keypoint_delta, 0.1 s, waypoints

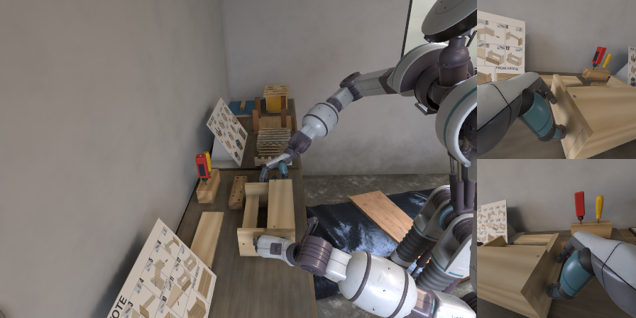R 78 794 1116, -13 73 -67, -99 -8 11, 38, tips 21 18 153, 21 98 155, 8 54 93. L 39 796 780, 1 73 68, 99 9 -12, 38, tips 21 -18 153, 22 -98 155, 8 -54 93. Base. Camera 1704, -5 49 87, 100 9 0

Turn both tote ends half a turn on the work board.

R498499486505502501496502502t500500500i500500500m500500500 L501500512496498501504499500t500500500i500500500m500500500 B500501500
